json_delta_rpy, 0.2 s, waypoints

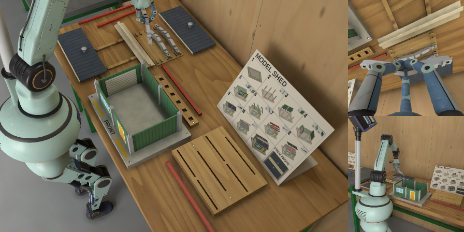R 493 150 177, 5 -2 -100, 79 61 3, 8, tips 0 -11 144, 6 -1 145, -17 9 147. Base. Camera -35 -1023 1218, 30 51 -81, 87 -50 0

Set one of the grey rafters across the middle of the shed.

{"arm": {"position": {"x": -20.7, "y": -32.0, "z": 17.0}, "rotation": {"roll": 0.2, "pitch": 0.5, "yaw": -8.5}, "grip": 0.00, "thumb": {"thumb_x": 0.0, "thumb_y": 11.1, "thumb_z": -5.9}, "index": {"index_x": -20.0, "index_y": -2.0, "index_z": -12.0}, "middle": {"middle_x": 23.9, "middle_y": -14.1, "middle_z": -15.0}}, "base": {"forward": 0.0, "left": -0.1, "turn_left": 0.0}}
